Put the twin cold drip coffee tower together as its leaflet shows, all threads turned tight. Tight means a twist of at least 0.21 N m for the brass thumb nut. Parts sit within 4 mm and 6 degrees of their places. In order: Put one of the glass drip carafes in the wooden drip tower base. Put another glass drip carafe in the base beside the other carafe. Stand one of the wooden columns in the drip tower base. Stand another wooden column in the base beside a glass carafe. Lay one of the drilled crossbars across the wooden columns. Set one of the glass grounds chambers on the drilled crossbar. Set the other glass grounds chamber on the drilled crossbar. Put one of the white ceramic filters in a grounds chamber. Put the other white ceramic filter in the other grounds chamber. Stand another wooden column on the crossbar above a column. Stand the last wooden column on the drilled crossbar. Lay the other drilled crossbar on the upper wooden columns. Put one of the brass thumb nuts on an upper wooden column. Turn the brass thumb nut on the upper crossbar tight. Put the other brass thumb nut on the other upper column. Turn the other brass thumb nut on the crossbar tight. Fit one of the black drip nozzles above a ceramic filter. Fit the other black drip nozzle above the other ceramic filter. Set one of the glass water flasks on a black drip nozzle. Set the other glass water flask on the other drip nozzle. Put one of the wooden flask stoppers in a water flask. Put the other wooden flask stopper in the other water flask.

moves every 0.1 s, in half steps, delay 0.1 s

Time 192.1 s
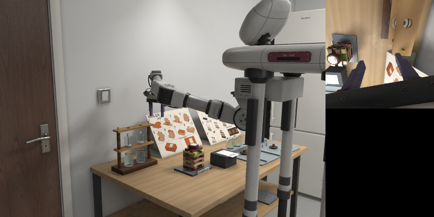C509 R493576680501600501412500547065e504534591

R606514532498474499500
R604526531501474498500e509510532
R602534530501474498500e510516534
R600540529501474498500
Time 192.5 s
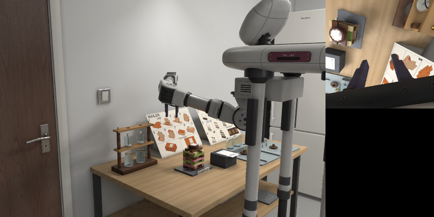C509 R516580687501600500405501530043e506534597

R598544531500474500500
R598546529500474500500
R598546529500474500500
R598542529500474500500
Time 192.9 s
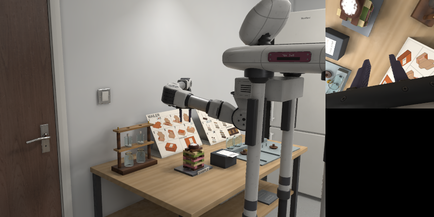C509 R536589694500600500401501511041e510536606

R600540529501474498500
R603536528501474498500
R603534528500474500500
R603530528500474500500
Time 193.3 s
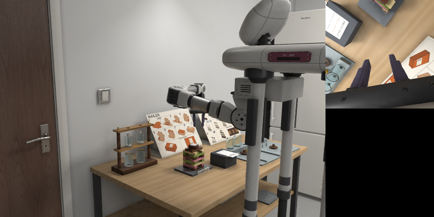C509 R558598700501600500400501492041e516539617

R605528529500474500500
R605526529500474500500
R605526529501476498500
R605524529503476499500
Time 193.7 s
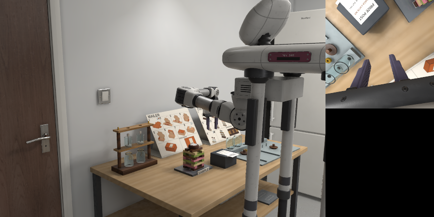C509 R580604707501600499404501473041e527541631

R605524529502474501500
R605524529500474500500
R605528529500474500500
R604530531500474500500
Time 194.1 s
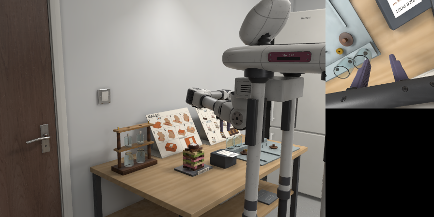C509 R602609713501600499410500456041e542543642

R601530532500474500500
R599536533501474498500
R596542534503474499500
R589554536502476501500
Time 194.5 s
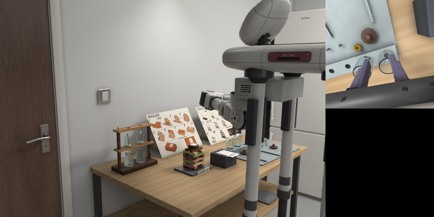C509 R623616720501600499421500439041e562548651

R578566536500476500500
R558580534500476500500
R536582529502476501500
R515566521503482499500
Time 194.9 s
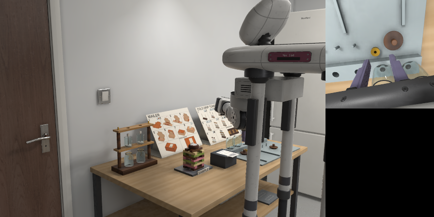C509 R638631727501600498433499426041e583558655

R504544512503490499500
R498522506
R500508500500498500500
hold
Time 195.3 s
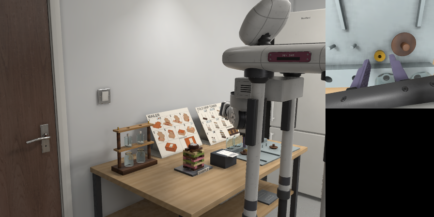C509 R639640729501600499438500421041e590564655

hold
R499504502500510500500
R499512502500520500500
R500526500500524500500
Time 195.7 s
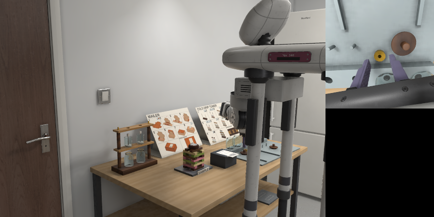C509 R639640730501600499435500424041e591564655

R500534500500524500500
R499534502500516500500
R500526500
R500514500
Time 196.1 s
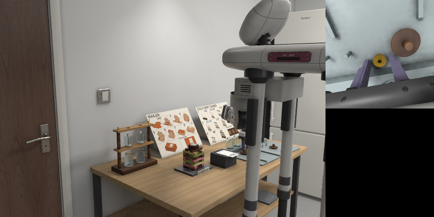C509 R639647730501600499425500433041e593568655

hold
hold
R500500500500500500460
hold
hold
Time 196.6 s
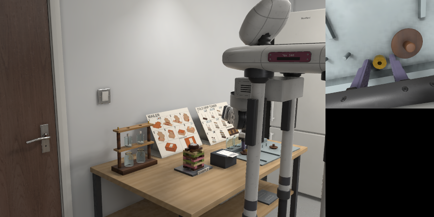C509 R639648730501600499425500434041e593569654

hold
hold
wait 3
R500488500
R498474499500498500500
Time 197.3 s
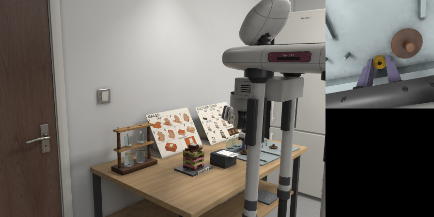C509 R639648730501600499425500433025e593569654

R496462494500494500500
R491454486500488500500
R477442467500476500500
R463432448500468500500
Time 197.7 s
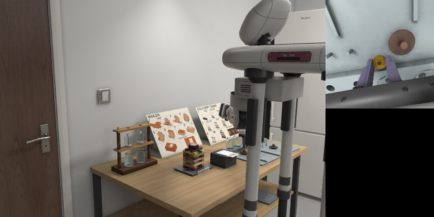C509 R638641728501600499428500430025e588564655

R450434432500464500500
R440440424498462499500
R432448423498460499500
R426454427498460499500e398464465
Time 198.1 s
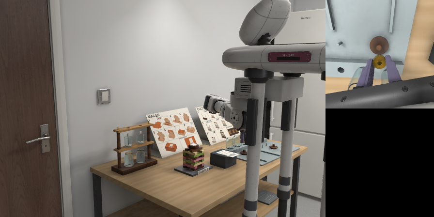C509 R629627716501600501448501415025e565553652

R422458430497460501500
R417460432497460501500
R412462439498460499500
R408464444498462499500
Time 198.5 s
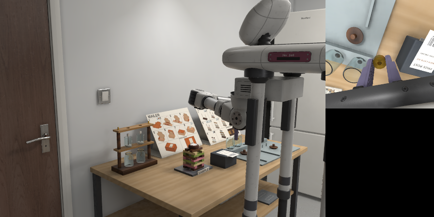C509 R613618701500600501475501403025e544545643

R404468450498462499500
R399468455498460499500
R396470463498460499500
R395470466498460499500
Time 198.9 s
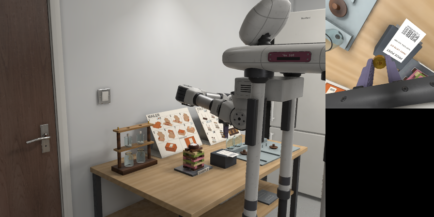C509 R593611690501600501503501400025e526538629

R393472472499462502500
R394472475499462502500e450484426
R392474478500462500500
R392474480500462500500
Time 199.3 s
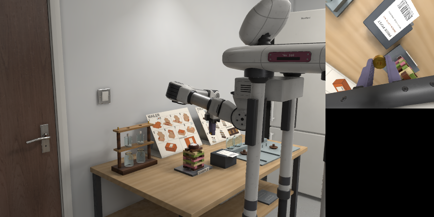C509 R571605683500600501531500405025e514533612

R391474482500460500500
R392472485498460499500
R391472486500462500500
R391470486499462502500
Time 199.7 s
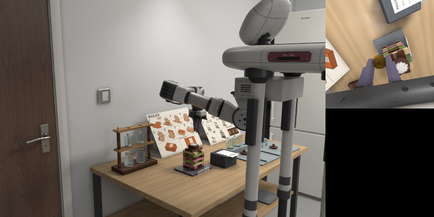C509 R548599679501600501557500418025e507530597

R392468485499462502500
R395466484500462500500
R395462482500462500500
R398458481500460500500e494490461
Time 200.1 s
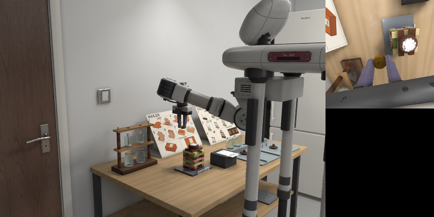C509 R525592675501600501577500437025e505526586

R399456477500460500500
R401456473499462502500
R401458469499462502500
R399462468500462500500
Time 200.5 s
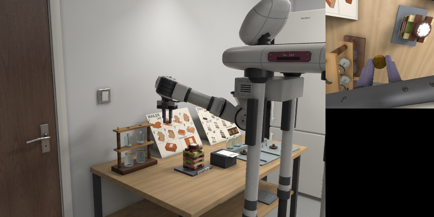C509 R503583670501600501592500461025e504524579

R396472469500462500500
R393478470500462500500
R393486472499460502500
R391490471499460502500
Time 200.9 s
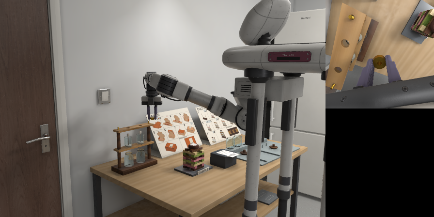C509 R482577663501600501599499488025e504522575

R390496473499462502500
R391500476500462500500
R397504478500464500500
R405508479499466502500
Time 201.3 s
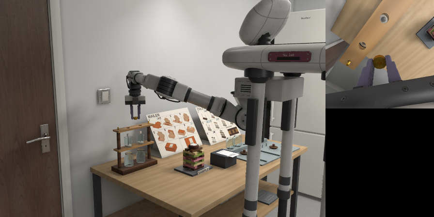C509 R459576657501600501598499517025e504525578

R429510484499474502500
R454510490499484502500
R480506496
R494502500
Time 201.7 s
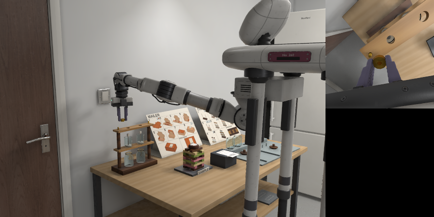C509 R443578653501600500593499536025e504530586

hold
hold
hold
hold
R489508496502498501500
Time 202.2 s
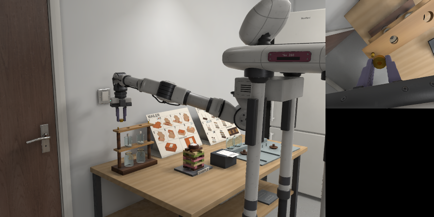C509 R442578652501600500593499536025e504530587

R478516489
R477522488
R483524493
R493522497
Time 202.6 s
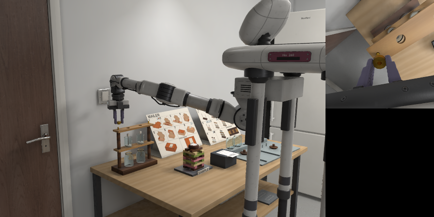C509 R439581651501600501593499537025e503532588

R498516499
R500512500
R500512500
R500512500
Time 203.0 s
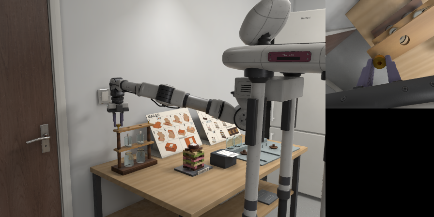C509 R438585650500600501593499537025e503534587

R500514500
R500514500
R500512500
hold
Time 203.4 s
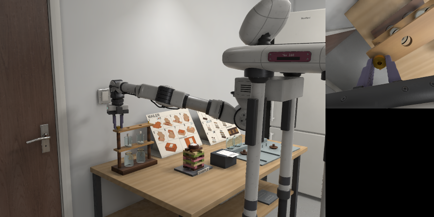C509 R438588650500600501593499537025e502535587

hold
R502504501500546500500
R502504501500592500500
R502504501500612500500
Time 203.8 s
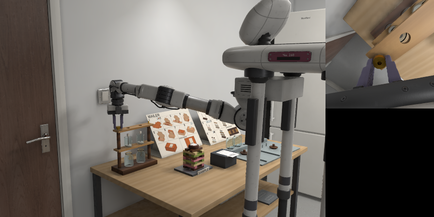C509 R438588650500600501599500517025e502535586

R502504501500612500500
R502504501500614500500
R502504501499614502500
R504504501499614502500
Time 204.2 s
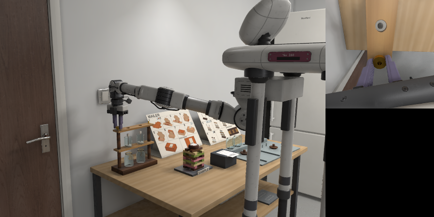C509 R438588650501600501580500440025e502537587

R504504501500614500500
R504504501500614500500
R504504500500614500500
R504504500500614500500
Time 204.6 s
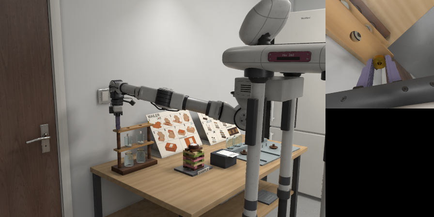C509 R438588650500600501511501401025e502537587

R504504500500614500500
R503504499498614499500
R503502499497614501500
R503502499499614502500
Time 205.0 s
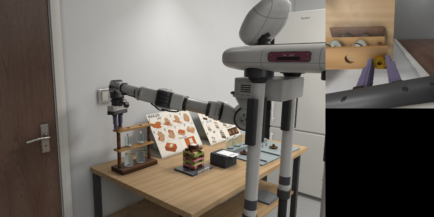C509 R438588651501600501435502424025e502538587

R503502499500614500500
R503502499498614499500
R501502498499614502500
R501502496499614502500
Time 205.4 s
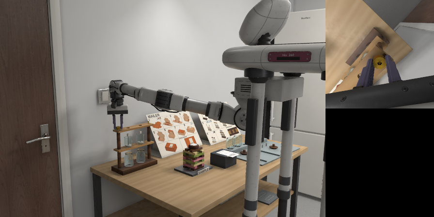C509 R438588651501600501400501495025e502539587

R501502496499612502500
R501502496499612502500
R501502498499614502500
R501502498499614502500
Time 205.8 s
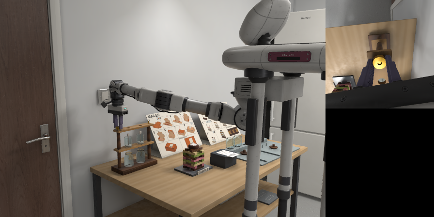C509 R438588651501600502428499569025e501540586

R499500497499614502500
R499500497499612502500
R499500497499612502500
R498500499499612502500
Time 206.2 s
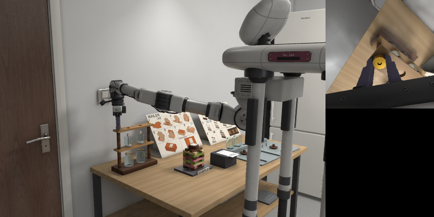C509 R438588650501600501502499600025e501540586

R500500500499604502500
R500500500499568502500
hold
hold
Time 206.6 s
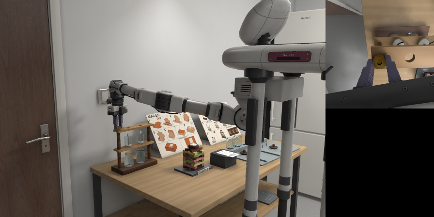C509 R438588650501600501558498581025e501541586

hold
R500500500499500502500
R500500500499500502510
R500500500500500500509
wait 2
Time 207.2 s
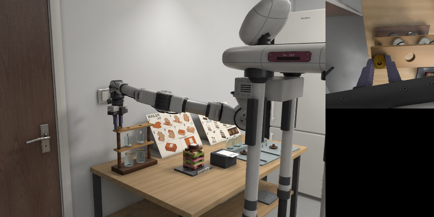C509 R438588650501600501558498581025e501541586

hold
hold
R500500500500492500500
R500500500500454500500
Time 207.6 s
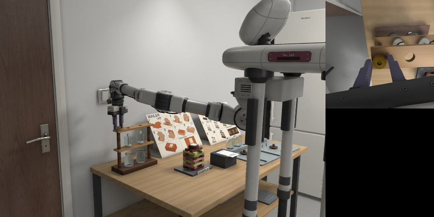C509 R438588650501600501558499581034e501541586

R500500500500414500500
R498500499500392500500
R498500499501388498500
R500500500501386498500
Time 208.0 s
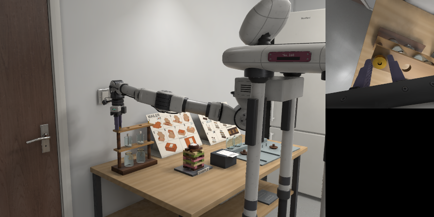C509 R438588650501600501510499599034e501540586

R502500501500386500500
R502500501500388500500
R500500500501388498500
R498500499501386498500
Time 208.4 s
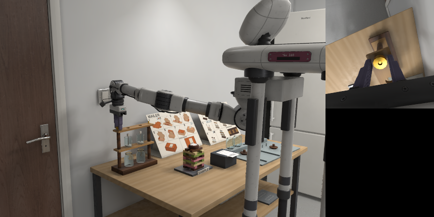C509 R438588650501600501434500575034e501540586

R500500500500386500500
R500500500500388500500
R500500500501388498500
R500500500501386498500
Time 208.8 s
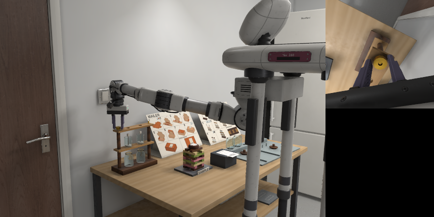C509 R438588650500600501400500503034e501539586

R500500500500386500500
R500500500500388500500
R500500500501388498500
R500500500501388498500
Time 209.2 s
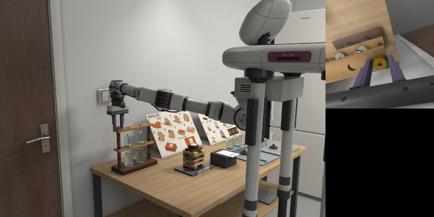C509 R438588650501600501430501428034e501539586

R500500500500388500500
R500500500500386500500
R500500500500386500500
R500500500501388498500
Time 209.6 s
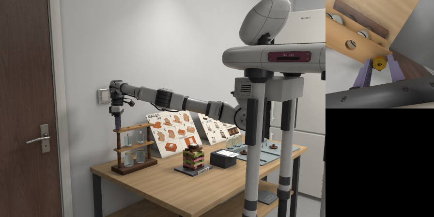C509 R438588650501600501505501400034e502538586

R500500500501388498500
R500500500501386498500
R500500500498386499500
R500500500498388499500
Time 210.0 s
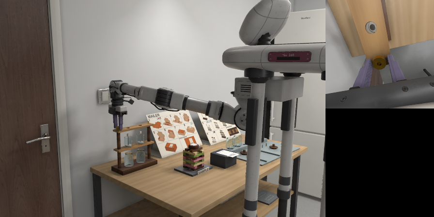C509 R438588650501600501577500436034e502537586

R502500501501388498500
R500500500501388498500
R500500500500394500500
R499500502500432500500
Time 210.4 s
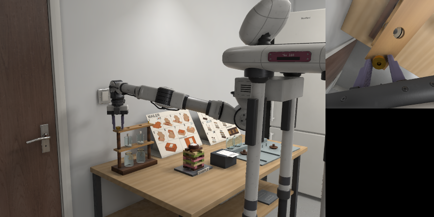C509 R438588650501600501599499512034e502536587

R500500500500474500500
hold
R500500500500500500466
hold
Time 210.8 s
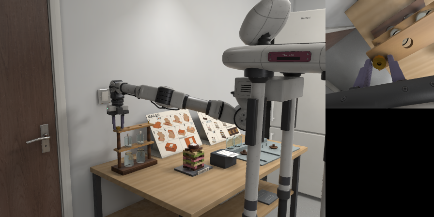C509 R438588650501600501591499542034e502536587

hold
hold
hold
hold
hold
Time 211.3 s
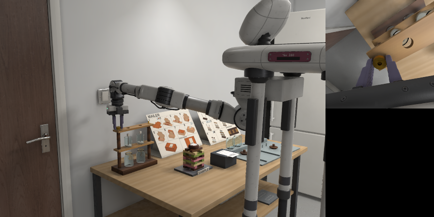C509 R438588650501600501591499541027e502536587

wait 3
R502500501
hold
hold
R502500501500546500500
R502500501500592500500
R502500501500612500500
R502500501499614502500
